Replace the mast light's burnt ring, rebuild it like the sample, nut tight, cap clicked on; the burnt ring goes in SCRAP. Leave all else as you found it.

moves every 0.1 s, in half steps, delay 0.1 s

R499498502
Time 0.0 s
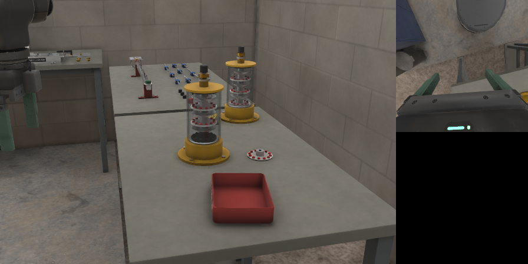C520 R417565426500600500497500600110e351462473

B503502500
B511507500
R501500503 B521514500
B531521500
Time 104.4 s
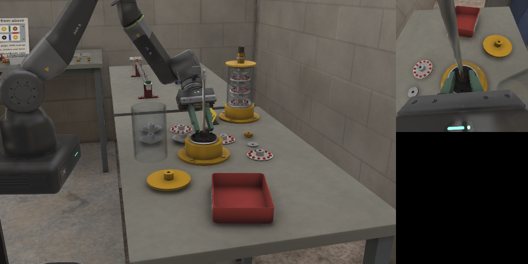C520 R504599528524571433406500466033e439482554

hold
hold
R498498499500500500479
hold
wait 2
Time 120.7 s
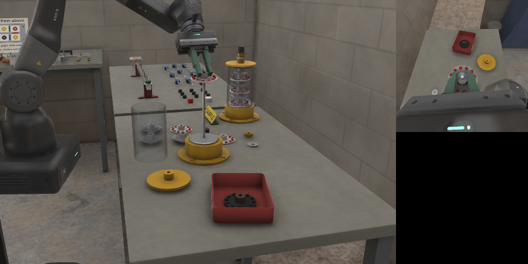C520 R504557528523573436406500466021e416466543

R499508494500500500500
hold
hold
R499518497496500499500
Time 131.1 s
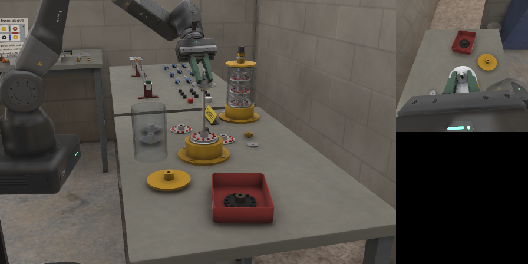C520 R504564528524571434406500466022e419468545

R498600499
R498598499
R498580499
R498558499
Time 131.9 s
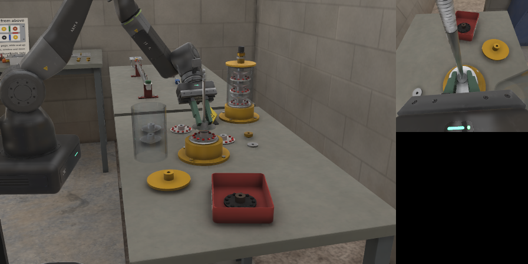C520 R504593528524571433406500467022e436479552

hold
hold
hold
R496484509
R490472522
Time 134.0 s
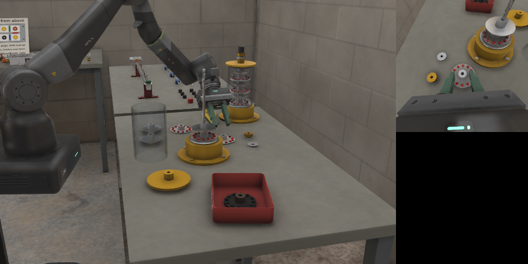C520 R518606563524571433406500466033e447500574

R507524478
R504522483
R500522488
R500520493
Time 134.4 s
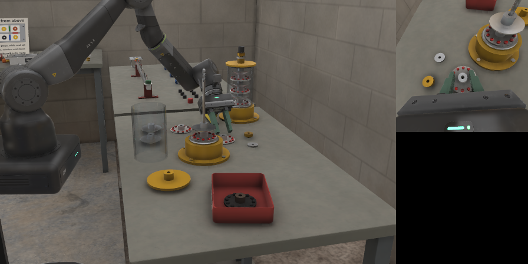C520 R520612559523571433406500466033e450503573

R499512497
hold
hold
R498496499500500500478
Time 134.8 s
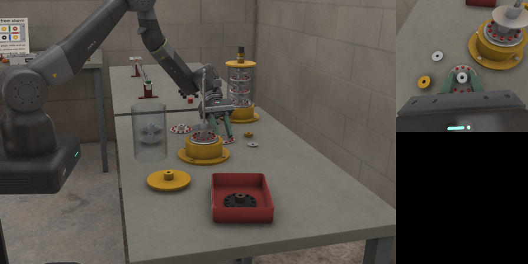C520 R520615558524571433406500466033e451504574

hold
hold
hold
hold
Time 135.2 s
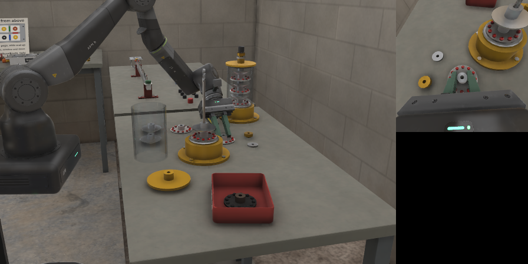C520 R520614558523571433406500467023e451504574

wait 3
R499474497
R499448497
R497430498
R497422498
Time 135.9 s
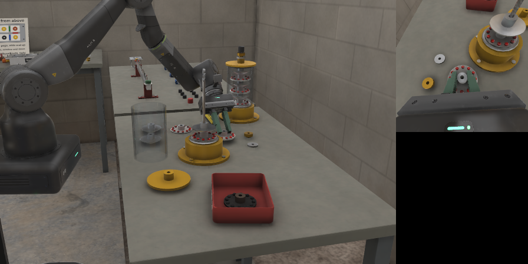C520 R520609558524571434406500466023e449501572

R498410499
R498400499
R498394499
R498392496
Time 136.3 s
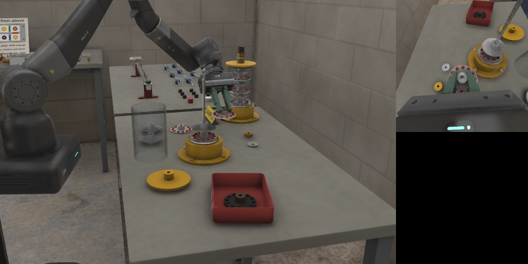C520 R520590558524571434406500466023e442491568

R497390493
R493392488
R489394481
R484396470
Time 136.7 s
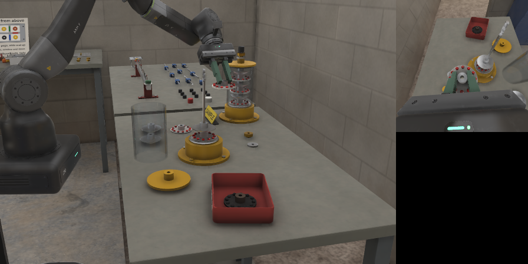C520 R520566557524571434406500466023e433481562

R474408452
R466424435
R457450420
R452476412
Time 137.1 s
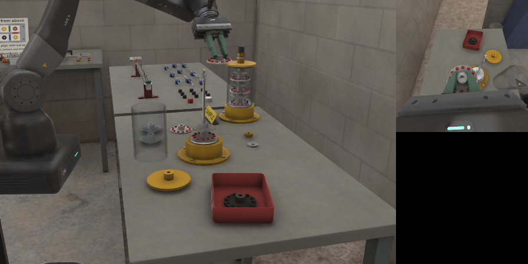C520 R515548550524571434406500466023e422471553

R455496418
R463510436
R477522459
R488526478
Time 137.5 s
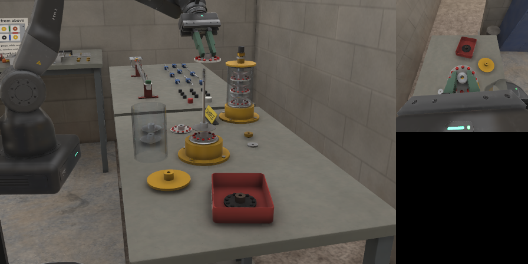C520 R506544532524571434406500466023e413465543

R494518491
hold
hold
hold
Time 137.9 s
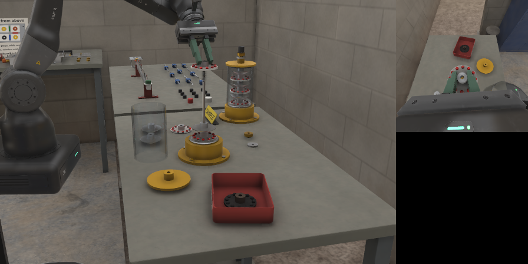C520 R504549528524571433406500466023e413465542

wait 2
R498502499
R498508499
R498510499
R498510499
R499510497503500499500
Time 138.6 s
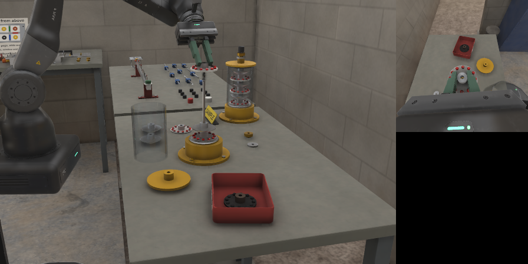C520 R504550528523571433406500466023e414465543

R499510497
R499510497504500501500
R501512496
R501510496502500501500
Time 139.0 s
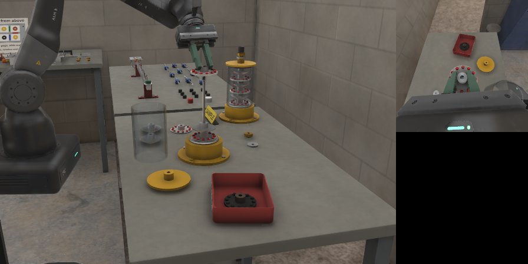C520 R504552528523572435406500466023e414465543

R501510496
R501512496
R499512494
R499510494
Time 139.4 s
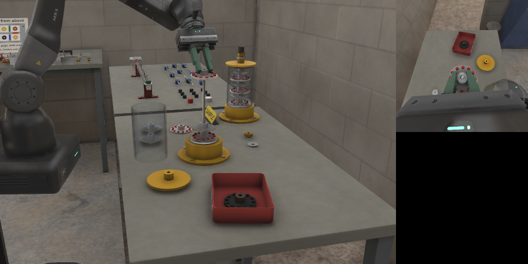C520 R504555528523573436406500467023e415466543

R501510496
R501512496
R501512496
R499510494
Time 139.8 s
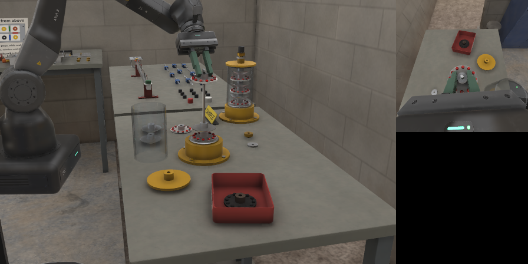C520 R504558528523573436406500467023e416466543

hold
R501500496
hold
hold
R499516497497498498500
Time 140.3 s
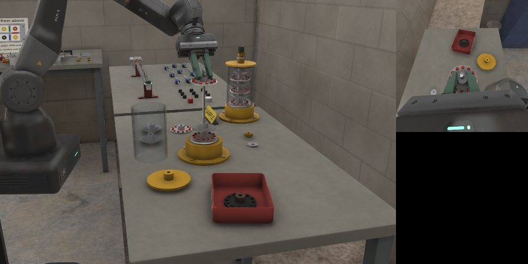C520 R504559528523573436406500467022e417467544

R500536500493498496500
R500558500494500498500
R498574499
R498584499
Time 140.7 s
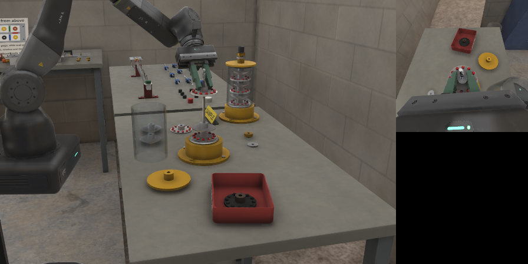C520 R504569528524570433406500466022e421469546

R498580499
R498562499
R498542499
R498530499
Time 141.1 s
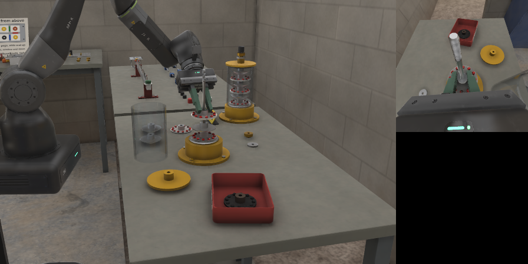C520 R504583528524570433406500466022e431475550

R498522499501500498511
R498512499
R498502499500500500500
hold
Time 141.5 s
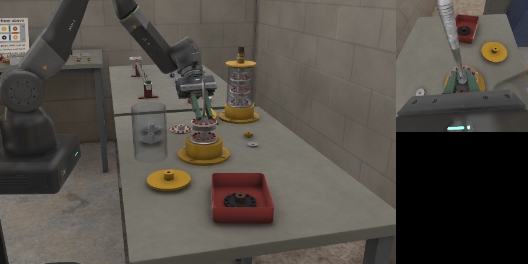C520 R504589528524571433406500466022e434477551

hold
hold
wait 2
R493484510
R489472524
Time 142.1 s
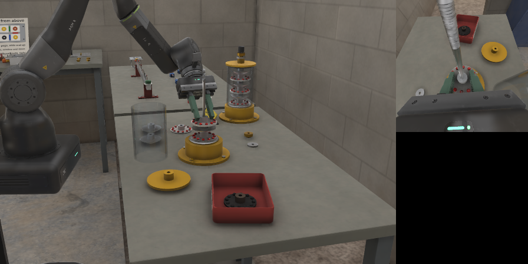C520 R504589528524571433406500466033e434478551

R482474546
R474484562500500500506
R458496568
R439508565
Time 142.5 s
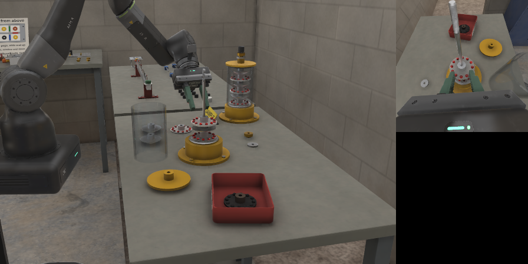C520 R500584537524571433406500466033e429476555

R422524554
R411536545
R405542536
R404546533
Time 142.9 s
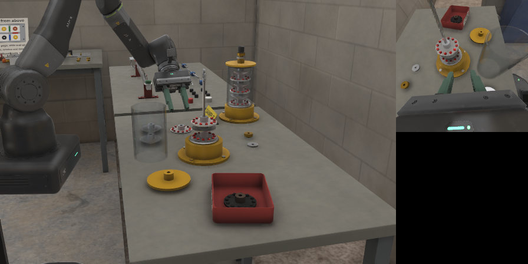C520 R482590551524570433406500466039e422475563

R407548530
R413548527
R436542521
R462534511
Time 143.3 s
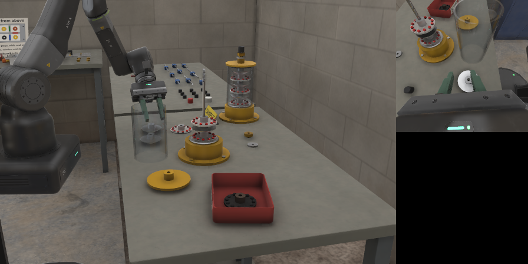C520 R463600558525570433406500466039e416477573

R482520502
hold
hold
hold
hold
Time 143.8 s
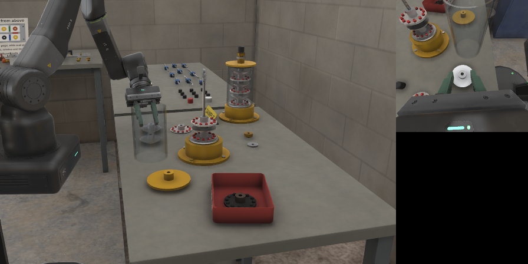C520 R459604559524570433406500466039e415479578

hold
R500500500
hold
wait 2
R503510488
